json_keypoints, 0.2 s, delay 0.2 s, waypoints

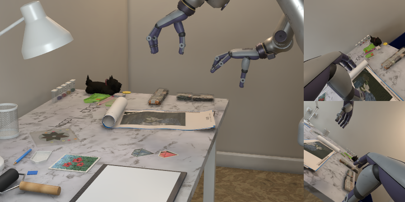R 530 19 851, 36 26 -90, 74 50 45, 106, tips 16 -12 136, 28 115 137, 5 116 138, -18 116 134. L 577 309 987, 0 0 -100, -86 -51 0, 76, tips 17 -5 137, 27 -97 138, 5 -98 138, -16 -98 134. Camera -645 1591 1284, 69 -68 -26, -70 -71 0
{"right": {"points": [486.1, -11.6, 958.7, 483.1, -12.3, 823.3, 576.5, 50.4, 879.2], "thumb": [16.4, -12.2, 135.7], "index": [28.4, 114.8, 137.3], "middle": [5.5, 115.8, 137.8], "ring": [-17.6, 115.8, 133.9]}, "left": {"points": [576.6, 309.4, 1107.0, 535.2, 284.8, 987.0, 618.0, 333.6, 987.0], "thumb": [16.5, -5.1, 136.8], "index": [26.7, -97.3, 137.9], "middle": [5.5, -98.2, 137.9], "ring": [-16.0, -98.4, 133.9]}}

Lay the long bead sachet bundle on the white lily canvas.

{"right": {"points": [486.2, -11.3, 958.4, 483.6, -12.3, 823.0, 576.9, 50.4, 878.9], "index": [28.4, 114.7, 137.3], "middle": [5.5, 115.7, 137.9]}, "left": {"points": [649.3, 255.1, 1075.8, 606.5, 232.2, 955.8, 692.0, 278.0, 955.8], "thumb": [16.7, -4.8, 136.8], "index": [26.6, -97.9, 137.5], "middle": [5.5, -97.8, 137.9], "ring": [-16.4, -98.6, 133.9]}}
